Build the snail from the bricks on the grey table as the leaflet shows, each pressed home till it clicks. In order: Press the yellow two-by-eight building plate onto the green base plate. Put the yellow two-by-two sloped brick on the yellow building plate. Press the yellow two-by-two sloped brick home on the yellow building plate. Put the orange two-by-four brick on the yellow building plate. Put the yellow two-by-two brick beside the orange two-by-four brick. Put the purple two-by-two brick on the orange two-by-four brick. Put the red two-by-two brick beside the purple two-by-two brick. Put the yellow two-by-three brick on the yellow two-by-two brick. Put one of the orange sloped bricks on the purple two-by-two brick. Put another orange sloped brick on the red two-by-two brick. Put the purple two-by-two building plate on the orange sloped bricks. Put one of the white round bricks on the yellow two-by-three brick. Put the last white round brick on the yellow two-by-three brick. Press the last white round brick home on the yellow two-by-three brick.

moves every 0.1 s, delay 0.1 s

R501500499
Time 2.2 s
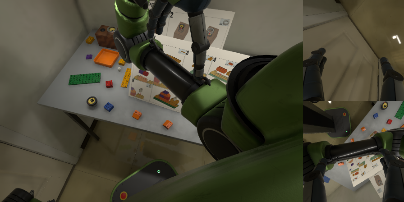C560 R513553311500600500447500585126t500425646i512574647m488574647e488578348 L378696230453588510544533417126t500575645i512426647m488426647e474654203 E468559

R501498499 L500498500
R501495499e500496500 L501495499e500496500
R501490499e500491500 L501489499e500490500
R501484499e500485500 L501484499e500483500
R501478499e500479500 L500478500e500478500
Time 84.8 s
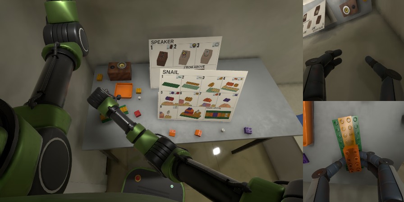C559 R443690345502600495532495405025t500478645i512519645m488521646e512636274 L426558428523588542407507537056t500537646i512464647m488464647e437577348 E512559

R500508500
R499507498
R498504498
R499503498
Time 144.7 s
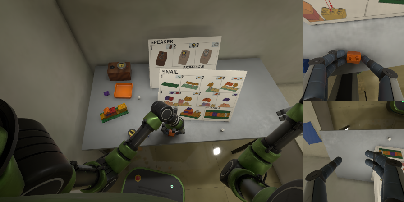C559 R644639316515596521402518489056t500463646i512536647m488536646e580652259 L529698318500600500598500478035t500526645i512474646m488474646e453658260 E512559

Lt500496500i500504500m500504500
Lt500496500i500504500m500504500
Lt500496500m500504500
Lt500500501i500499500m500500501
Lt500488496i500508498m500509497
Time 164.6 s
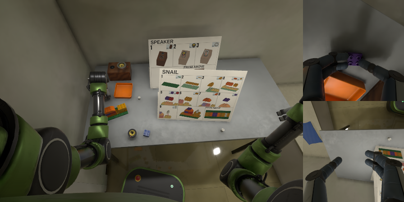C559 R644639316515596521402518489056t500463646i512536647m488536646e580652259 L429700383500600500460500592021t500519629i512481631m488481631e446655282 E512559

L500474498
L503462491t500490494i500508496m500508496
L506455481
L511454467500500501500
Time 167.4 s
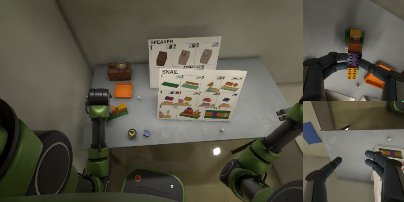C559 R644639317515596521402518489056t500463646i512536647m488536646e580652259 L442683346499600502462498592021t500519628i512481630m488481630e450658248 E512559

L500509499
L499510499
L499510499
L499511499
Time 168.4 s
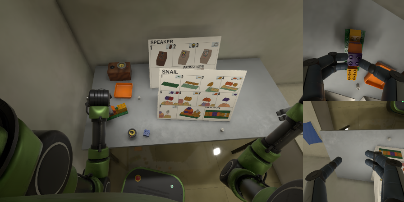C559 R644639317515596521402518489056t500463646i512536647m488536646e580652260 L442684346499600502462498592021t500520627i512481629m488481629e450658248 E512559

Lt500503500i500497500m500497500
Lt500505500i500495500m500495500
L500499499t500510501i500491500m500491500
Lt500509502i500491501m500491501
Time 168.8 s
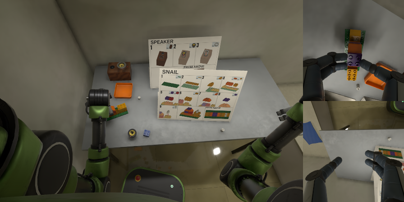C559 R644639316515596521402518489056t500463646i512536647m488536646e580652259 L442684346499600501462499592028t500523627i512478629m488478629e450658247 E512559

Lt500507502i500493501m500493501
hold
hold
L499496499t500503502i500497502m500497502
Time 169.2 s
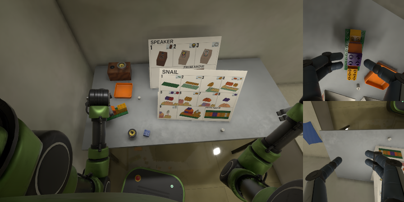C559 R644639316515596521402518489056t500463646i512536647m488536646e580652259 L442684346499600501462499592044t500531629i512470630m488470630e450658248 E512559

L499491499
L499484499
L500479499
L500483500
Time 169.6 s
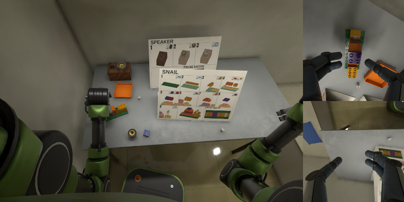C559 R644639316515596521402518489056t500463646i512536647m488536646e580652259 L442679346499600501462499592049t500534631i512467632m488467632e450658249 E512559

L500489499
hold
L499498499
hold
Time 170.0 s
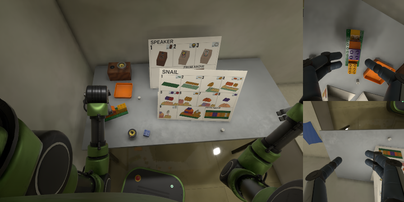C559 R644639316515596521402518489056t500463646i512536647m488536646e580652259 L442677346499600501462499592049t500534631i512467632m488467632e450658250 E512559

hold
Lt500502502i500498502m500498502
Lt500512509i500489509m500489509
Lt500526514i500474514m500474514
Lt500534512i500467512m500467512
Lt500528506i500472506m500472506
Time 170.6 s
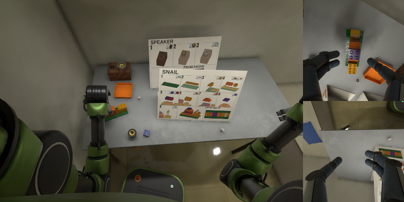C559 R644639316515596521402518489056t500463646i512536647m488536646e580652259 L442677346499600501462499592097t500558645i512443646m488443646e450658250 E512559

Li500484501m500484501
Lt500507500i500493500m500493500
Lt500503500
Li500499500m500499500
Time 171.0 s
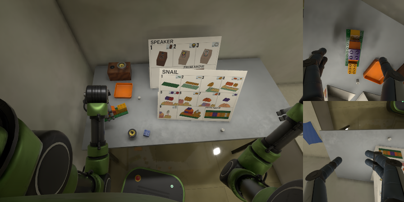C559 R644639316515596521402518489056t500463646i512536647m488536646e580652259 L442677346499600501462499592126t500575646i512426647m488426647e450658250 E512559

L502499500t500491500i500509500m500509500
L505497502t500488500i500512500m500512500
L510495504500500499500i500511499m500511499
L514493506500501498500t500491499i500510499m500510499
L518493508499501498500t500490500i500511500m500511500
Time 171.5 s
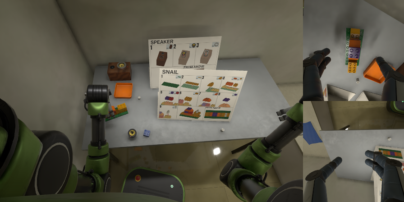C559 R644639316515596521402518489056t500463646i512536647m488536646e580652259 L444677347500600501462499593108t500563646i512439647m488439647e450658252 E512559

L521493510499501498500t500489499i500512500m500512500
L522494512499501498500t500489499i500513500m500512500
L523495513t500489500i500512500m500512500
L523497514499501498500t500488500i500512500m500512500
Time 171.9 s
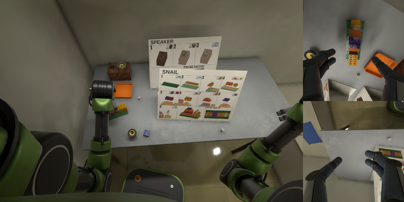C559 R644639316515596521402518489056t500463646i512536647m488536646e580652259 L451674351502600500463501593078t500549645i512455646m488454646e450658258 E512559

L522498515t500487500i500512500m500512500
L522499516t500488500i500512500m500512500
L521500516t500488500i500512500m500512500
L522500516500501500500t500497500i500502500m500502500
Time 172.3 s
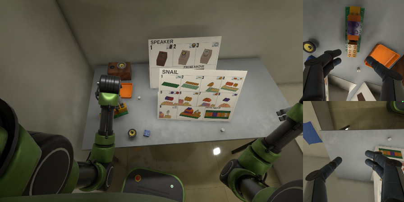C559 R644639316515596521402518489056t500463646i512536647m488536646e580652259 L459674356503600499464502593049t500534646i512468647m488468647e451658264 E512559

L522500516t500485497i500511498m500511498
L522501516t500495500i500504500m500504500
L522501516t500487497i500510498m500510498
L521502516500501500500t500502501i500499501m500500501
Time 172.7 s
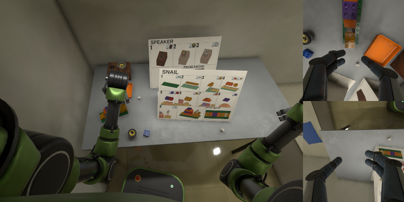C559 R644639316515596521402518489056t500463646i512536647m488536646e580652259 L466675361502600499465502593032t500525644i512475646m488475646e453657270 E512559

L522502516
L521504516i500497501
L521505516501500500500
L521506516501500501500
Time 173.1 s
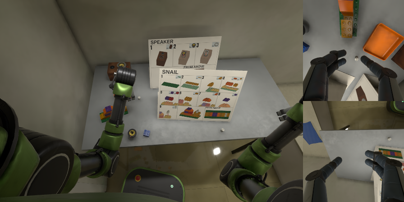C559 R644639316515596521402518489056t500463646i512536647m488536646e580652259 L473676367502600499465502594036t500527645i512474647m488475647e455656276 E512559

L521506516
L520508515501500501500
L519511513501500501500
L516516510
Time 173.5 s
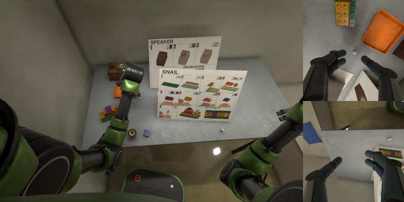C559 R644639316515596521402518489056t500463646i512536647m488536646e580652259 L479679372501600499465501594036t500527645i512474647m488474647e458655280 E512559

L512521508
L507523505
L504522502
L501518500
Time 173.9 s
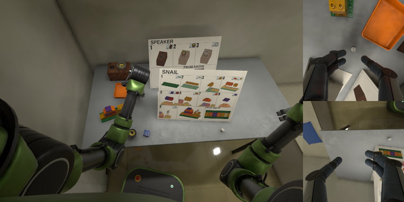C559 R644639316515596521402518489056t500463646i512536647m488536646e580652259 L483686374500600500465500594036t500527645i512474647m488474647e459655280 E512559

L500514499
L499509499
hold
hold
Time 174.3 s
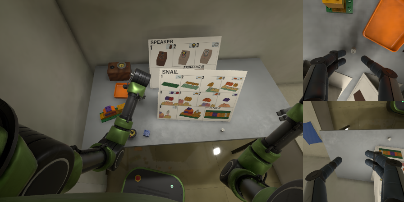C559 R644639316515596521402518489056t500463646i512536647m488536646e580652259 L483689374500600500465500594036t500527645i512474647m488474647e459655279 E512559

hold
hold
L500508500t500496500i500505500m500505500
L501516500
L501522500t500496500i500505500m500505500
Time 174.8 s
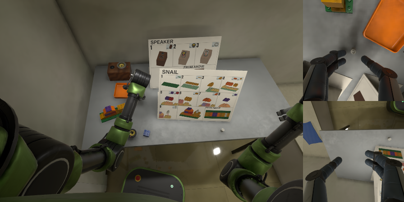C559 R644639316515596521402518489056t500463646i512536647m488536646e580652259 L483691374500600500465500594030t500525645i512477647m488477647e458655279 E512559

L500520500t500496500i500505500m500505500
L499514500t500496500i500505500m500505500
L499507499t500496500i500505500m500505500
Lt500496500i500505500m500505500
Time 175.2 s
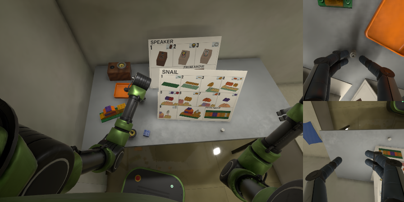C559 R644639316515596521402518489056t500463646i512536647m488536646e580652259 L483697374500600500465500594022t500521645i512482647m488482647e458655278 E512559

Lt500496500i500505500m500505500
Lt500496500i500505500m500505500
Lt500496500i500505500m500505500
Lt500496500i500505500m500505500
